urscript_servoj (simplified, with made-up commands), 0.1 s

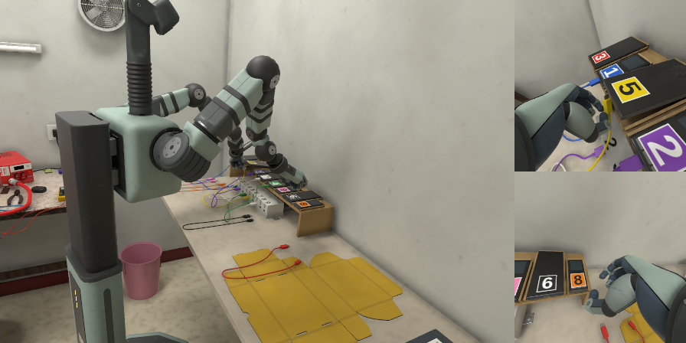R joints 141 10 24 125 45 22 72, 524 -198 202, 40 29 -87, 57 -82 -1, 14, tips 14 21 91, 14 59 92, 6 36 62, -8 33 55. L joints 113 0 16 75 41 -7 79, 654 235 108, 43 -21 -88, -15 -98 16, 0, tips 14 -31 91, 16 -47 91, 5 -37 63, -8 -34 56. Torso joints 752. Base. Camera -348 -921 647, 65 68 -33, 74 -67 8
right: servoj([2.4627, 0.1689, 0.4274, 2.1795, 0.7768, 0.3782, 1.2482])
right: rq_move(210)
right: set_thumb([0.014, 0.021, 0.091])
right: set_index([0.014, 0.059, 0.092])
right: set_middle([0.006, 0.036, 0.062])
right: set_ring([-0.008, 0.033, 0.055])
left: servoj([1.9746, -0.0029, 0.2754, 1.3007, 0.7106, -0.1137, 1.3705])
left: rq_move(255)
left: set_thumb([0.014, -0.031, 0.091])
left: set_index([0.016, -0.047, 0.091])
left: set_middle([0.005, -0.037, 0.063])
left: set_ring([-0.008, -0.034, 0.056])
set_torso([0.752])
set_base([0.000, 0.000, 0.0000])

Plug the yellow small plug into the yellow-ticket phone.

right: servoj([2.4623, 0.1688, 0.4273, 2.1787, 0.7766, 0.3779, 1.2479])
right: rq_move(211)
right: set_thumb([0.014, 0.020, 0.091])
right: set_middle([0.006, 0.036, 0.061])
left: servoj([1.9722, -0.0029, 0.2751, 1.2985, 0.7101, -0.1137, 1.3703])
left: rq_move(254)
left: set_thumb([0.016, -0.032, 0.090])
left: set_index([0.015, -0.047, 0.091])
set_base([0.000, 0.000, -0.0003])
